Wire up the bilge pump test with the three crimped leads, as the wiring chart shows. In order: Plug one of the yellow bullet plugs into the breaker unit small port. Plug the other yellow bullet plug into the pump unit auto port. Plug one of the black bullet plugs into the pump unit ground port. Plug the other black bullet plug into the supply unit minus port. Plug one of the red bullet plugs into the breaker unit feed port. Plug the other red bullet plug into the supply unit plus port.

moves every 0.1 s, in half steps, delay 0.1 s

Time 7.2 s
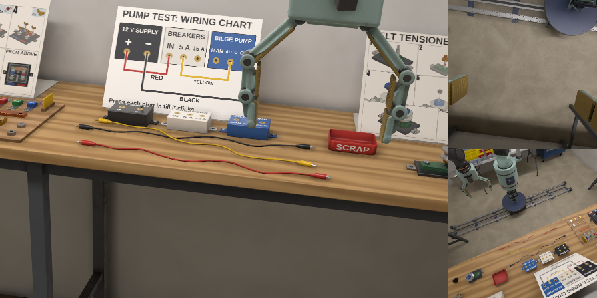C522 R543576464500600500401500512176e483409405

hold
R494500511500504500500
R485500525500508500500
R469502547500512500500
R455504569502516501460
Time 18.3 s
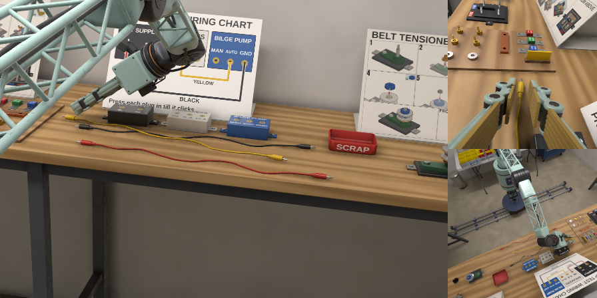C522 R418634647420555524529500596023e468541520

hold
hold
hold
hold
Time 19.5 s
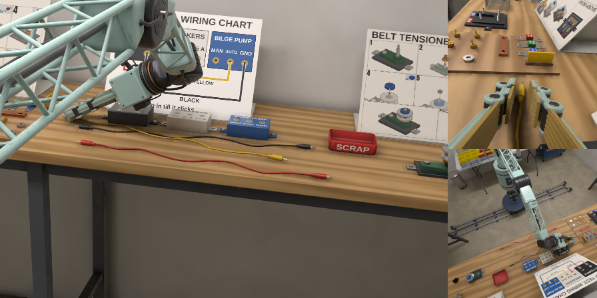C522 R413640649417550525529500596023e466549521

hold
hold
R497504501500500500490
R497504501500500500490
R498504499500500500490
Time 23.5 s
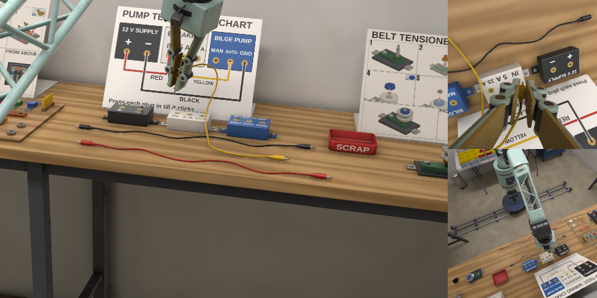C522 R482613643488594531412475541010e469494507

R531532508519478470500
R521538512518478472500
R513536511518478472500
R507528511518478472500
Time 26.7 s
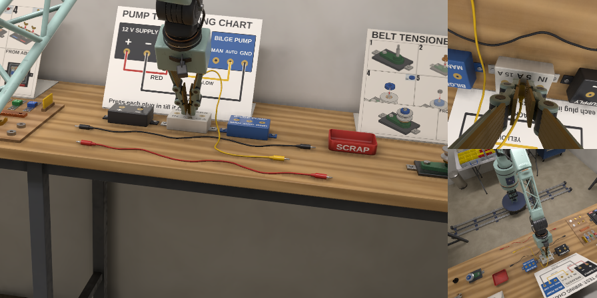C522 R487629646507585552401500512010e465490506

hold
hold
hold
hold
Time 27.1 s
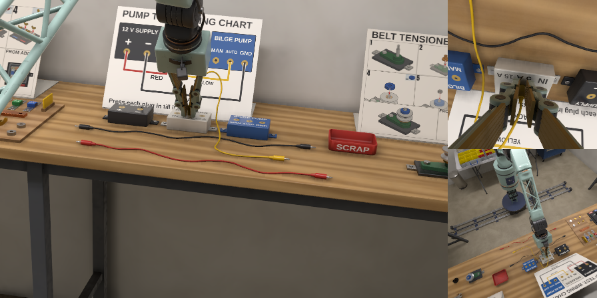C522 R487630646507585552401500512010e465491507

R499514496
R501504498
R501500498
R501496498
R499496497
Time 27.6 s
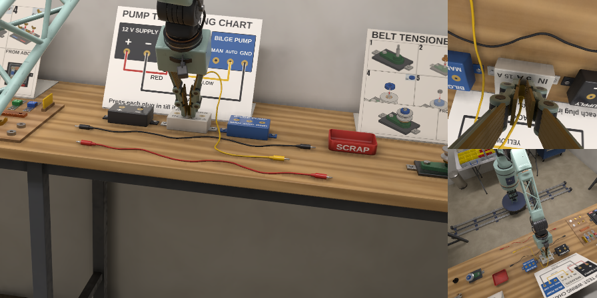C522 R487630646506586550401500512010e465492507

hold
hold
R500500500
hold
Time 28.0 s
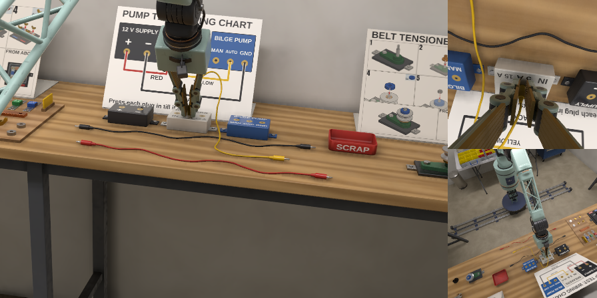C522 R487630646506586550401500512010e465492507

hold
hold
R500500500502500501512
hold
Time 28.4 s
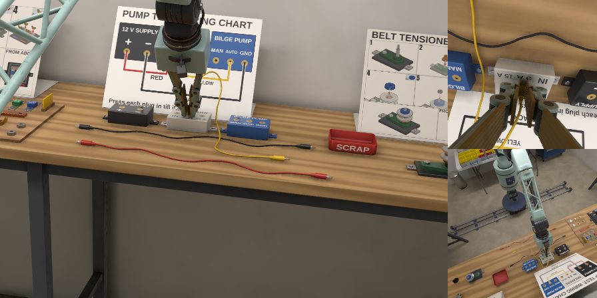C522 R487630646508586550401502513010e464492507

hold
hold
hold
hold
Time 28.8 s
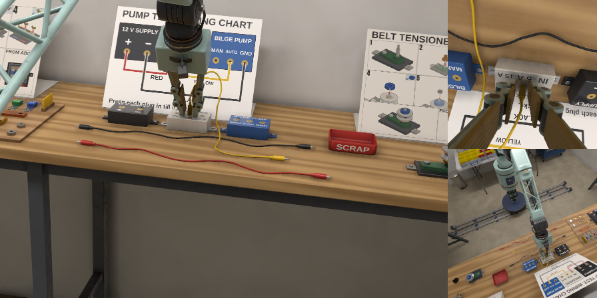C522 R488630646507586550401500512023e465492507

R498490493
R499476485498498499500
R502460475493494496500
R506456470486490491500
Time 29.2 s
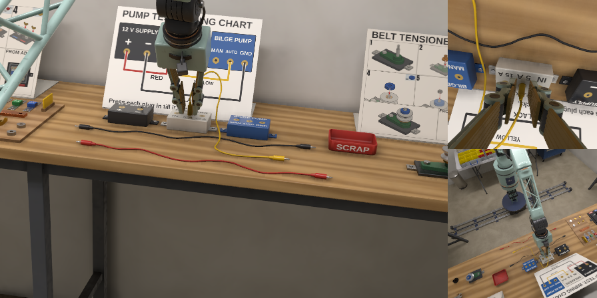C522 R487626643507587549401502511023e465487505

R509458467482484485500
R514458465477480482500
R519464462473478480500
R524470466471478480500
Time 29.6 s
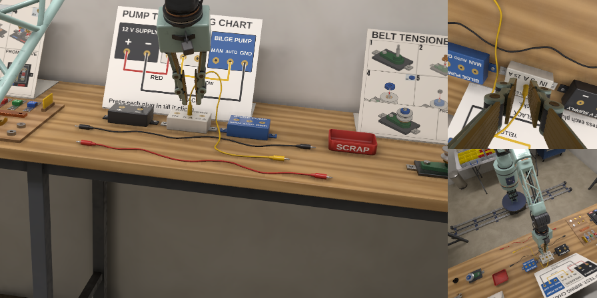C522 R490617636511592538401513496023e463482502

R529472465474478478500
R531476464474478478513
R534482463472478478500
R535486465472478478500
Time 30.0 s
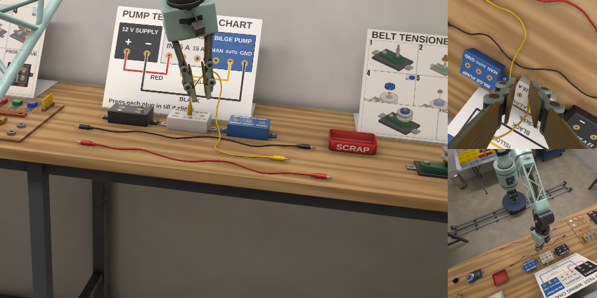C522 R496612629519595524406525477035e463482503

R537492466474478476500
R539494467474478476500
R541498467472478476500
R543504468472478478500
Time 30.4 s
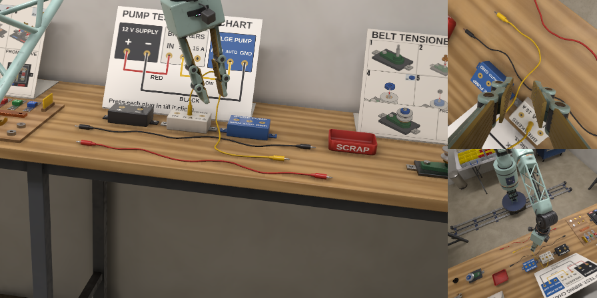C522 R504611622530595511416532457036e462485504

R544506469474478478500
R546508471474478476500
R544514471472478476500
R544518471472478476500
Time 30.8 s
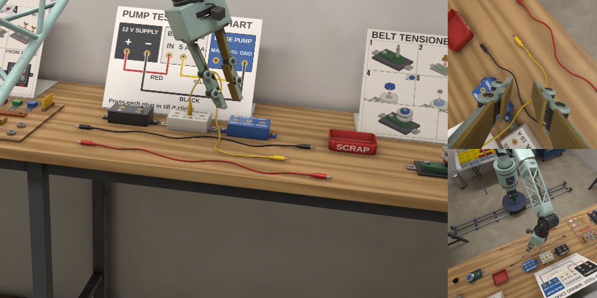C522 R513612615542591500429534438036e461491507

R545518473474478476500
R543520474474478476500
R541526478474478476500
R541528480475478475500
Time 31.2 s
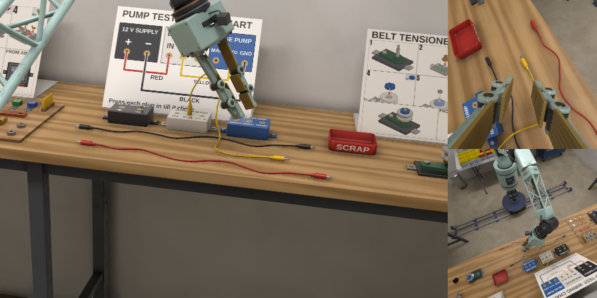C522 R522617610556583493445530422036e460497510

R538530481475478475500
R536534483474478476500
R532538486474478476500
R530538487476476477500
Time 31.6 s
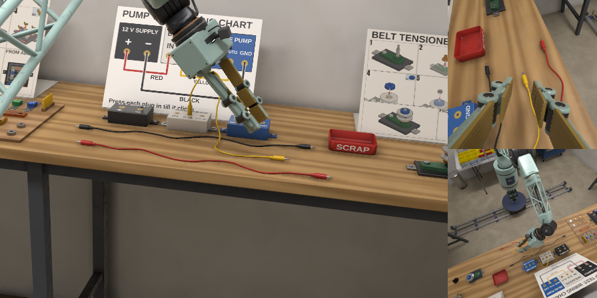C522 R530623606569572489463522410036e459505513

R522540491476476477500
R522540493476476477500
R515538494474478476500
R511530498476478477500
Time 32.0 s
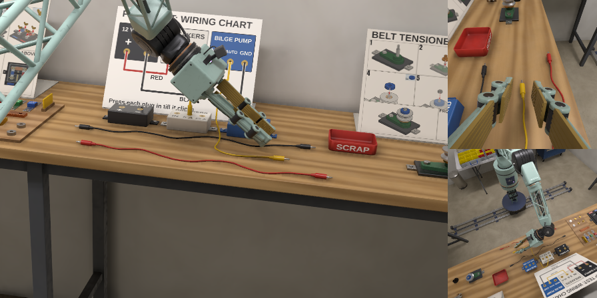C522 R534631604580559490481509402036e456514516

R506520500481482481500
R504512501486486487500
R500506500492492493500
hold
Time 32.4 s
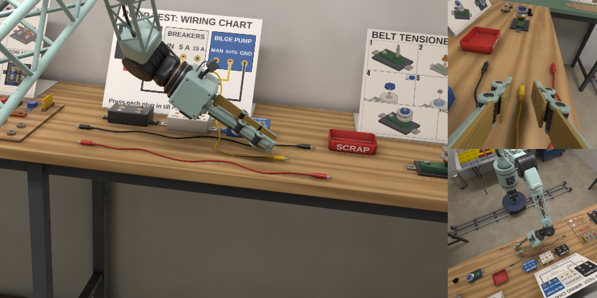C522 R535634605586550493492500400036e454519518

hold
R500500500
R503504499
R514514496
